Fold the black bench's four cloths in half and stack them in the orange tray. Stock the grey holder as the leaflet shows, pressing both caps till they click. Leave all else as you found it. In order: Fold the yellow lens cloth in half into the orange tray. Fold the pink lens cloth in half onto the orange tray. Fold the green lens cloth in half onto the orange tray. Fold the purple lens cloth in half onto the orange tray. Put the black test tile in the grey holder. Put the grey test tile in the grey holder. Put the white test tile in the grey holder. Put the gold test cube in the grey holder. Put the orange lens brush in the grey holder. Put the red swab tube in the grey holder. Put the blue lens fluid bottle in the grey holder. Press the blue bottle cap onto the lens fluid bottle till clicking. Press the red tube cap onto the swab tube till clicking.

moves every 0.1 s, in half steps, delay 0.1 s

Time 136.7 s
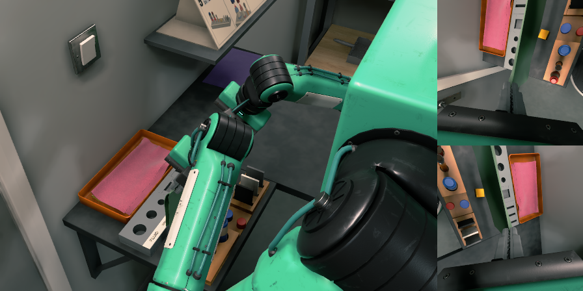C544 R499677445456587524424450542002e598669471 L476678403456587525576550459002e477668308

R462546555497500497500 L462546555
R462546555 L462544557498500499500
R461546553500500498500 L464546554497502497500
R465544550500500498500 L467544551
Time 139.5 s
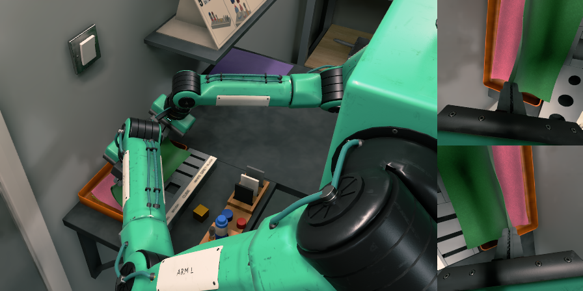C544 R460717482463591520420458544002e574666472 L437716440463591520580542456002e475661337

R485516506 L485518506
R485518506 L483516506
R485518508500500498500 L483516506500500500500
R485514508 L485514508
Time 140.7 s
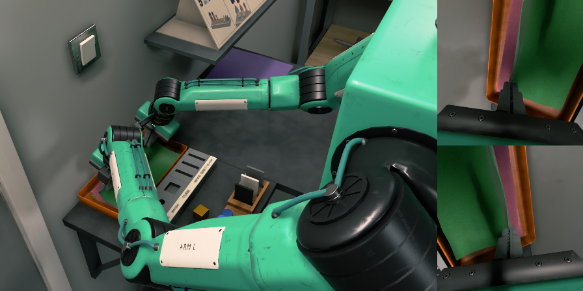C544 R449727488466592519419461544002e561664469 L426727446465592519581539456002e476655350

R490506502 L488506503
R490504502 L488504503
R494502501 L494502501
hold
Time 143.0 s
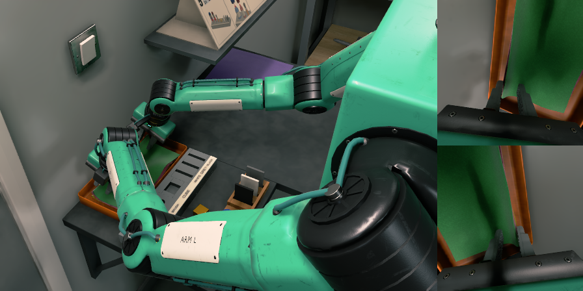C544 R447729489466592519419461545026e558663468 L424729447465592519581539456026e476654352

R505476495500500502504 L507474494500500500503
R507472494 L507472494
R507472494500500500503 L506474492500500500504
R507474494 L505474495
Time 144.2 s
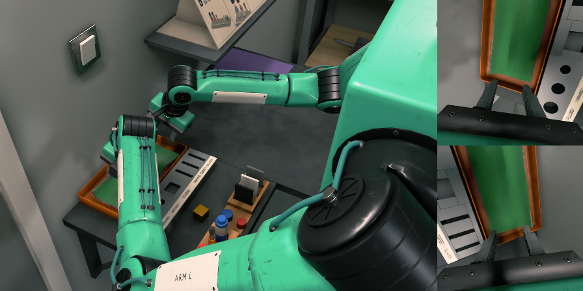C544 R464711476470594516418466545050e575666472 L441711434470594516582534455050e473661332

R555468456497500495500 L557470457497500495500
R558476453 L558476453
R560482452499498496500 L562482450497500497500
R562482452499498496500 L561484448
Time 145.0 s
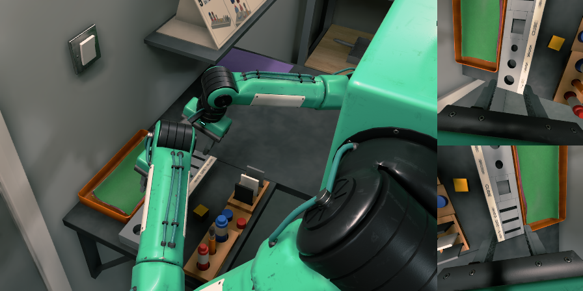C544 R489702457474596514416471546050e593669472 L466702415475596514584529454050e478669315

R562482452499500496500 L562482450497500497500
R562482452499500496500 L560484450
R548486461 L548488461
R524492480 L524492480500500498500
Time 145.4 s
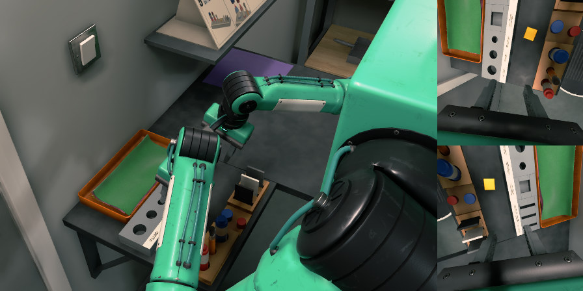C544 R500699449476596513416473546050e599669471 L477699406476596513584527453050e481671310

hold
hold
R500500498
hold
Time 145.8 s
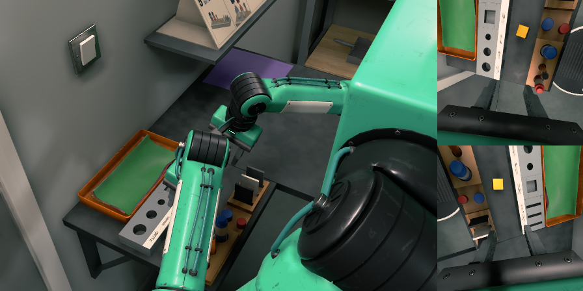C544 R503698447477596513415474546050e600669470 L479698404477597513584526453050e481672309

L503498497
R503498495 L503498497
hold
R501500498
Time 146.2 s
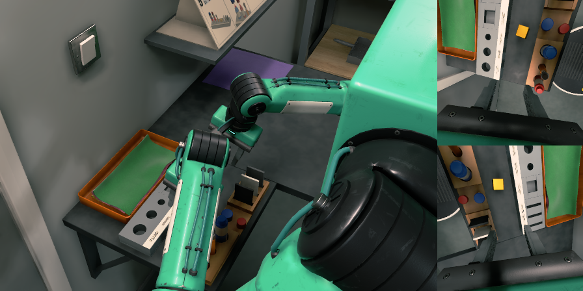C544 R503698446477596513415474546050e600670470 L480698404477597513584526453050e482672309

hold
hold
hold
B500497500
B499491500
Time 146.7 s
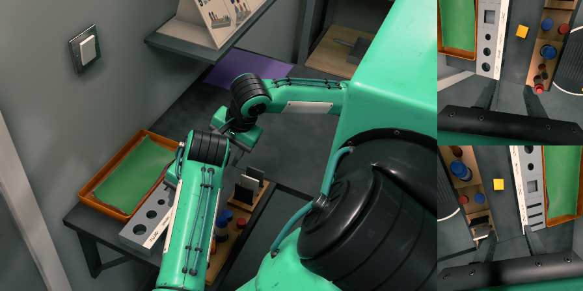C544 R503698446477596513415474546050e600669470 L480698404477597513585526453050e482672309

B499484500
B498476500
B498469500
B497463500
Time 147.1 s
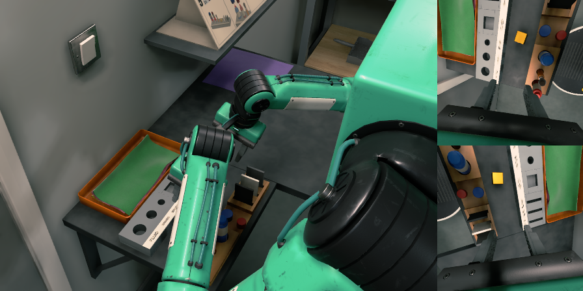C544 R507698452477597513415474546050e606670478 L484698410477597513585526453050e487672317

B497457500
B496452500
B496446500
B495441500
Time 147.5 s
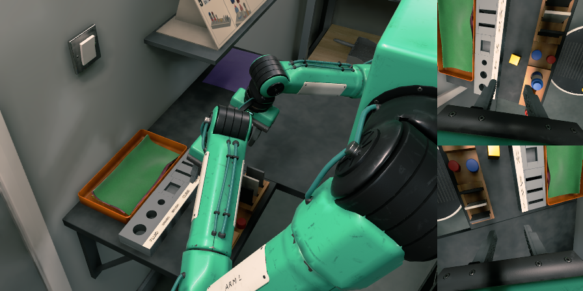C544 R517698468477596513415474546050e616669495 L494698426477597513585526453050e498672333

B495437500
B495434500
B495430500
B495427500
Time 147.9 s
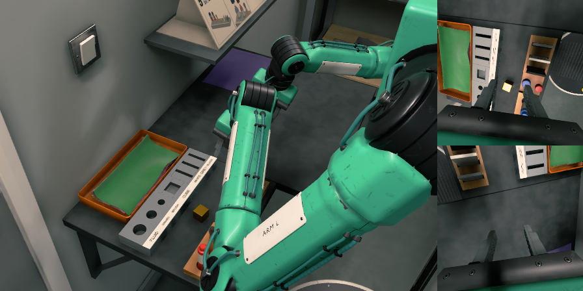C544 R532698491477596513415474546050e631669518 L509698448477597513585526453050e513672356

B494426500
B494425500
B494425500
B494425500
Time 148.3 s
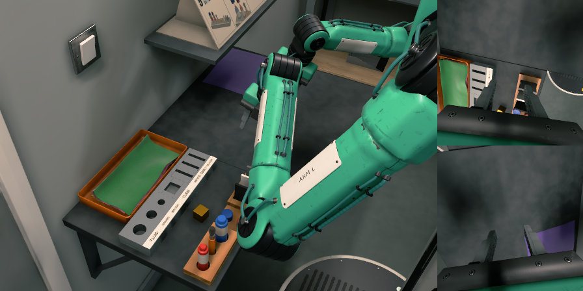C544 R549698517477596513415474546050e649669545 L526698475477597513585526453050e530672383

B494426500
B495427500
B495430500
B495434500
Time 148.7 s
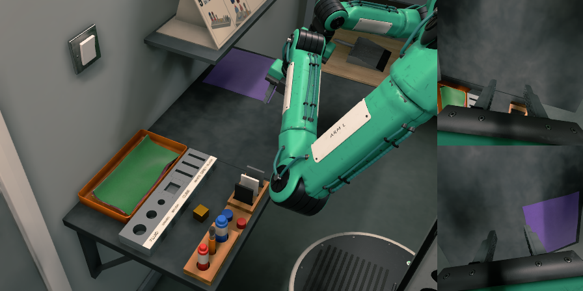C544 R566698543477596513415474546050e665669570 L543698501477597512584526453050e546672408

B495436500
B495441500
B496446500
B496451500
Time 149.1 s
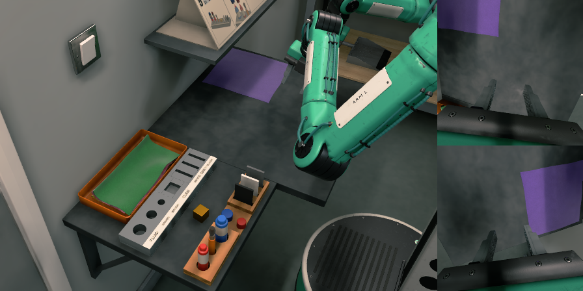C544 R581699565477596513415474546050e679670591 L557698523477597512585526453050e560672429

B497456500
B497462500
B498469500
B498475500
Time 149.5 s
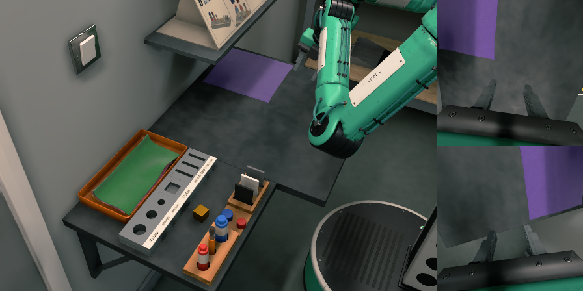C544 R590699580477596513415474546050e688670605 L567698538477597512585526453050e569672443

B499482500
B499489500
hold
hold
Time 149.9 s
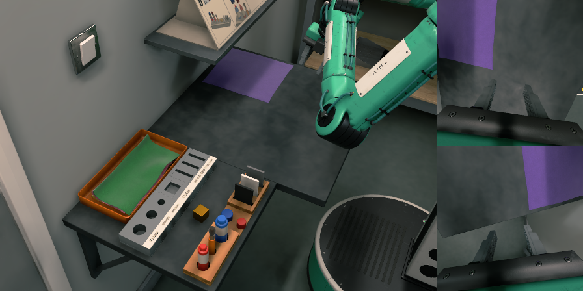C544 R594698586477596513415474546050e690670609 L570698543477597512585526453050e572672447

hold
R501498498
hold
hold
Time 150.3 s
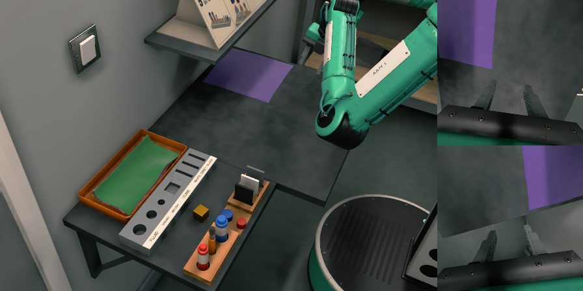C544 R594698585477596513415474546050e691670609 L570698543477597513585526453050e572672448

hold
hold
R475518508500500502500 L475518508500500502500
R449536521503500503500 L449538521503500503500
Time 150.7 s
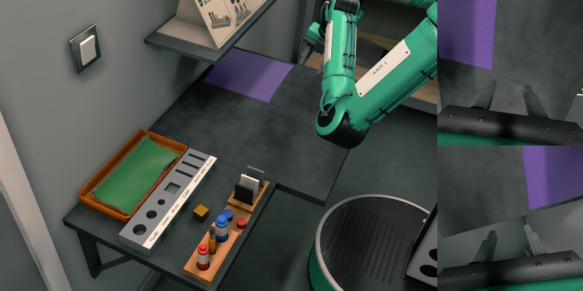C544 R594698585477596513415474546050e691669609 L570698543477597513585526453050e572672448

R437546528503500505500 L436548526503500505500
R437544528503500505500 L436546526503500505500
R440544525503500505500 L438544525503500505500
R438544525504500507500 L438544525505500505500
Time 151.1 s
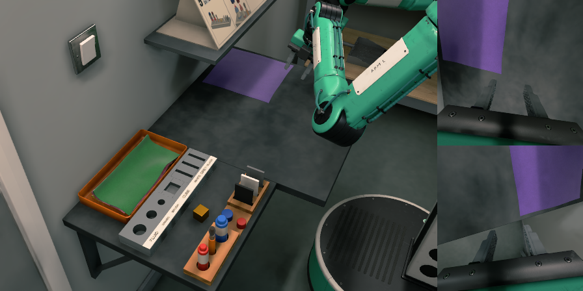C544 R582707591475596514416471546050e684670608 L558707548474596514584529454050e570670449

R438546525504500507500 L438546525506502507500
R440544525503500505500 L441544527
R452540522501500504500 L450540523503500503500
R462536520 L462538520
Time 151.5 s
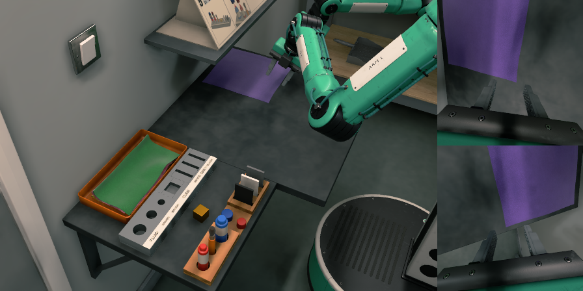C544 R567718597471594517417467545050e674671606 L544718554471594516582533454050e568668453

R469536518500500502500 L469538518
R469536516 L471536517
R469536516 L471534517
R471534515 L471534515
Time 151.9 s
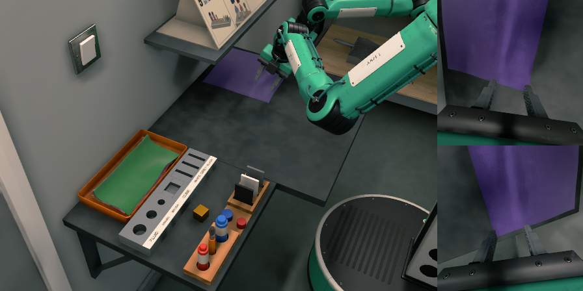C544 R560727601470594517418466545050e668672604 L537727558471594517582534455050e568668458

R482528509 L482530509
R495522503 L494522501
R502510500 L501510498
L501502498
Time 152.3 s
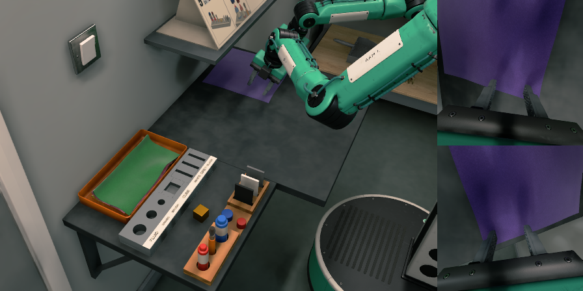C544 R557733603470594517418466545050e666672603 L533733560471594517582534455050e568668460

R501498498
hold
hold
hold
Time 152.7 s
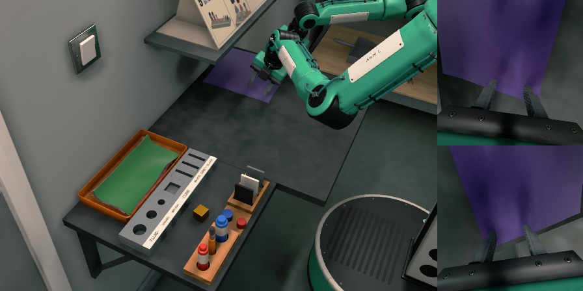C544 R557733603470594517418466545050e666672603 L533733560470594517582534455050e568668461

R502498500 L502498500
R500498502
hold
L500498500
hold
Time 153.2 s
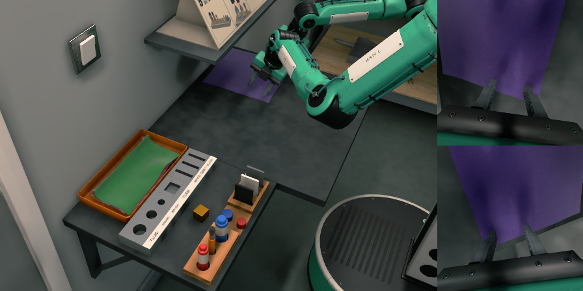C544 R557733603470594517418466545050e666672603 L533733560470594517582534455050e568668461

hold
hold
R501500498 L502500500
R500502500 L500502500
R500502500 L500504498
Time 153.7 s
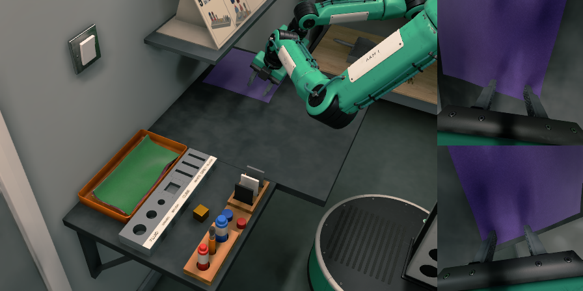C544 R557733603470594517418466545050e666672603 L533733561470594517582534455050e568668461

R500502500 L500502498
L500502498
L500504500
hold
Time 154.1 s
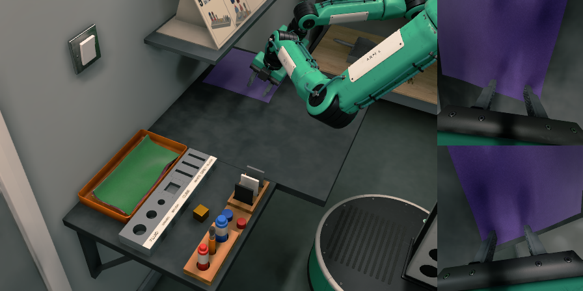C544 R557733603470594516418466545050e666672603 L533734561470594517582534455050e568668461

L500502498
R498504500
hold
hold
R509502494 L509502494
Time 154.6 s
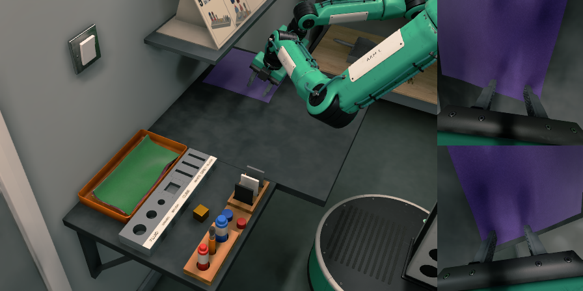C544 R557733603471594516418466545050e665672603 L533734561471594517582534455050e568668462

R518502489 L518502489
R527502485 L529502483
R535504481 L536502479
R540504478 L537502476
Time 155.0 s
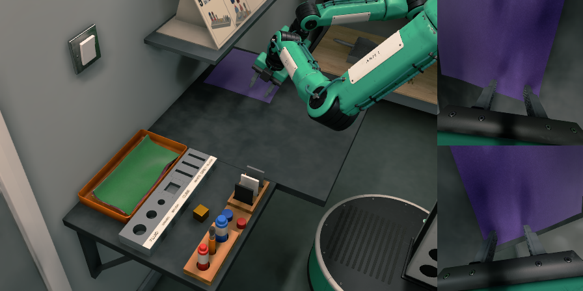C544 R560733602470594516418466545049e670672603 L536734559470594517582534455049e570669458

R542504477 L539502476
R543504475 L541502476
R545504475 L543502475
R547504474 L545502475
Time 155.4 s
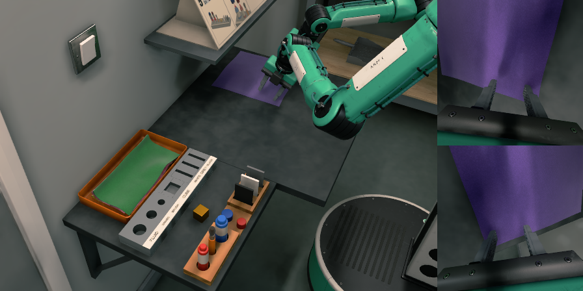C544 R566733598470594517418465545049e675673603 L543734555470594517582535455049e572671454

R547504474 L547502474
R549504472 L547502474
R549504474 L547502472
R547506474 L545502473
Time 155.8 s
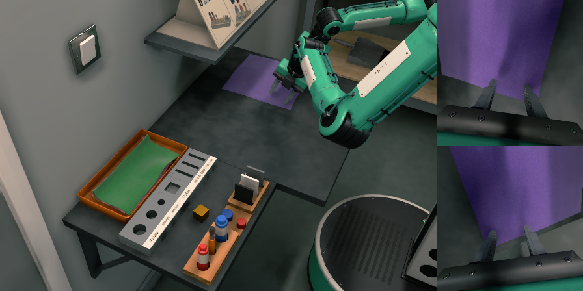C544 R576733592469594517418465545049e685674603 L553734550470594517582535455049e576674447

R545506475 L545502475
R545506475 L543502475
R543506475 L541502476
R541506476 L538502478
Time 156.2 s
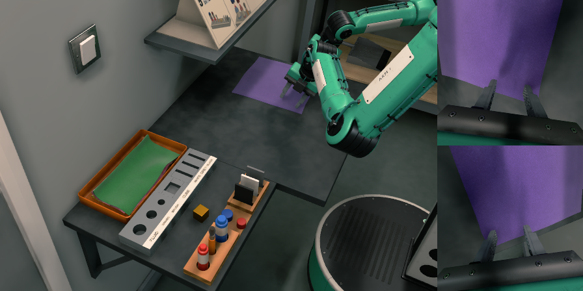C544 R584733588469594517418465545049e692674602 L561734545470594517582535455049e579676442

R538506478 L536502479
R535506481 L531502482
R529506485 L527502483
R520506489
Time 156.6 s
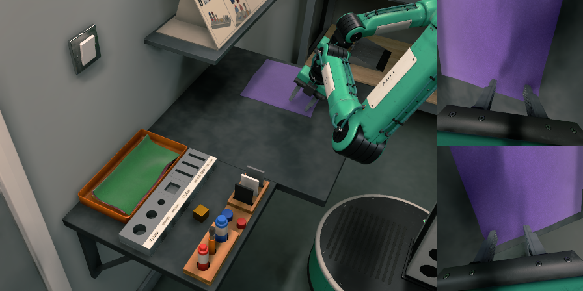C544 R590733585469594517418465545049e696673602 L567734542470594517582535455049e581676440

L509502494
hold
hold
R507496496499500496500 L505494497497500497500
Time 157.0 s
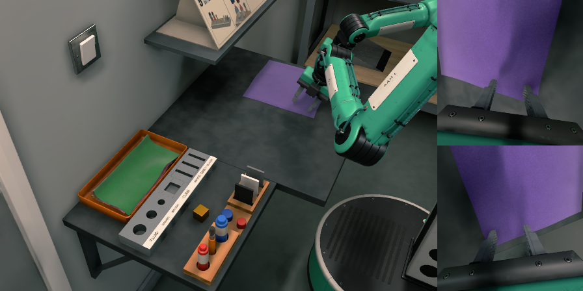C544 R592733584470594517418465545049e697673601 L568734541470594517582534455049e582677439

R509486494496500493500 L505484497496500493500
R505478497496500491500 L503476497496500493500
R500476498496500491500 L500476498494500493500
R484486504496500491500 L488486503493498489500
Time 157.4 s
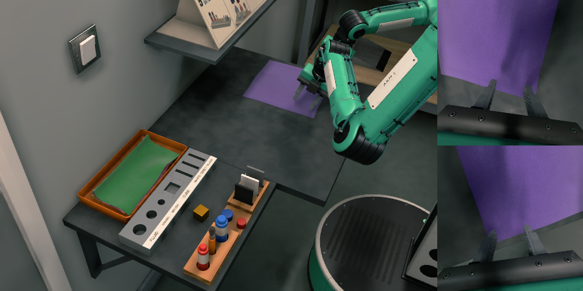C544 R593731583474596515416471546050e696673602 L569731540474596514583530454050e581676440

R472498511493498489500 L476496510493498487500
R465502515493498487500 L468504514493498487500
R463502515492498485500 L467504516495498487500
R464502513492498485500 L469504516495498487500
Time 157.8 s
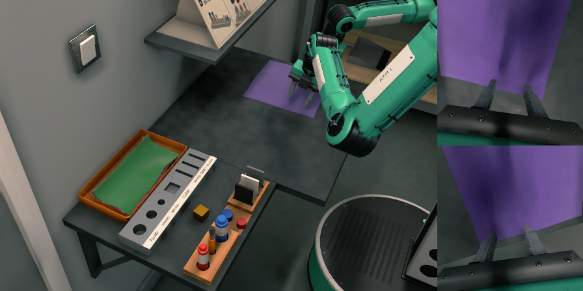C544 R587730586482598510414480546050e689673603 L564730543482598509586520454050e578675444

R465502515493498487500 L468500514493498487500
R466502514493498487500 L470502513492498485500
R465502515493498487500 L468502514492498485500
R465502515493498487500 L468502514493498487500
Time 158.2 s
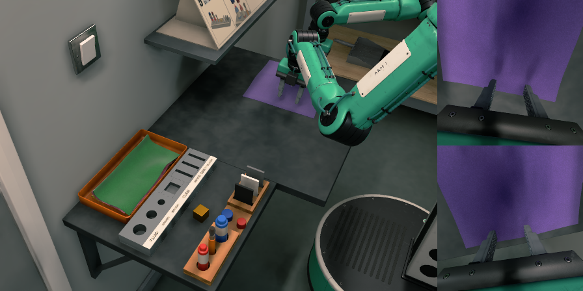C544 R579731589492600504412491546050e677673604 L557731546493600504589508454050e575673451

R466502512495498487500 L470500513495498489500
R480500509 L482500509496498493500
hold
R504498499500500500500
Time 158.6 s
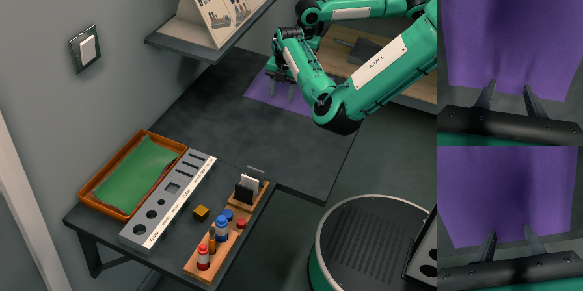C544 R573732592499600501411499545050e666671604 L552732549500600500589500455050e572671458

hold
hold
hold
R500500498 L500500498
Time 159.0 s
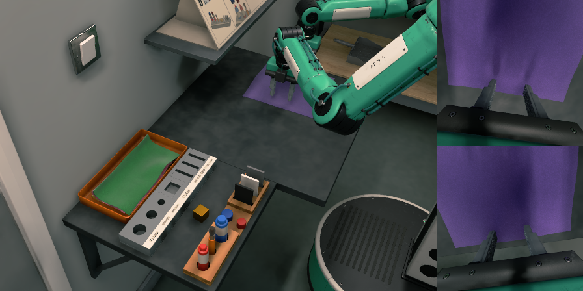C544 R573732592499600501411499545050e666671604 L552732549500600500589500455050e572671458

R500500500 L500500498
L500500498
hold
hold
R503508495500500498500 L501508498
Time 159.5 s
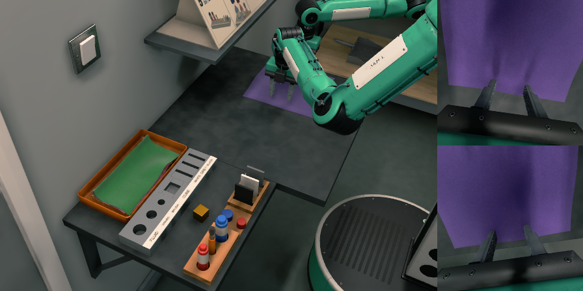C544 R573732592499600501411499545050e666671604 L552732549499600500589500455050e572671458

R506516492 L504518499502502500500
R507516494 L504520499
R503512497500502500500 L503514497
L501508498
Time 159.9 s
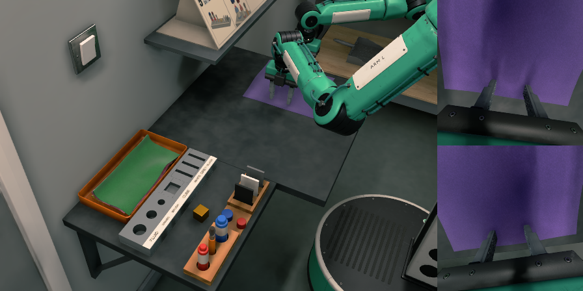C544 R574735591500600500411500545050e666672603 L552736549500600500589500455050e573671458

R501502498
hold
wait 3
L502496500
R501496498 L504496499
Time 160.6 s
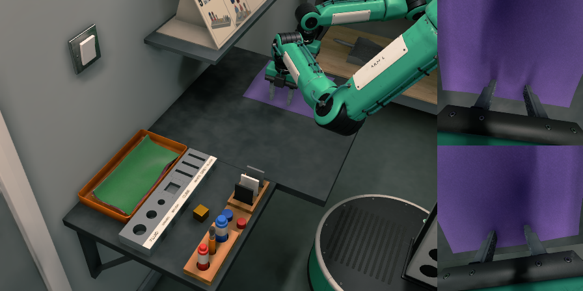C544 R574736591500600500411500546050e666672603 L552736549500600500589500455050e573671458

hold
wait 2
L501500498
R502502500 L501502498
R502504500 L501504498
